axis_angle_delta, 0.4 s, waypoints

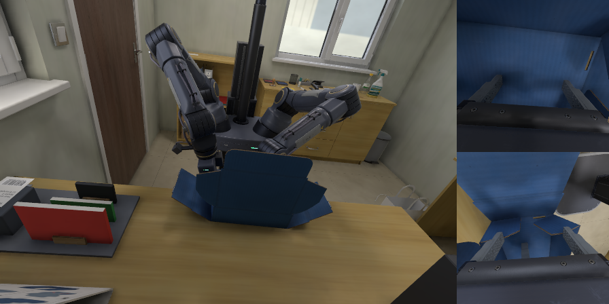R 497 -130 90, -11 23 -97, -99 0 12, 108. L 522 34 15, 1 0 -100, 2 100 0, 109. Base. Camera 1059 -145 560, -85 8 -53, 2 99 12

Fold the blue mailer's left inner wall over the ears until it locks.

right position: 1.1 0.6 -1.3; rotation: -0.18 -0.96 -0.23 2.6; gripper: 6.8
left position: -0.2 0.2 -0.9; rotation: 0.00 0.26 -0.97 1.0; gripper: 11.0
base: 0.0 0.0 0.1
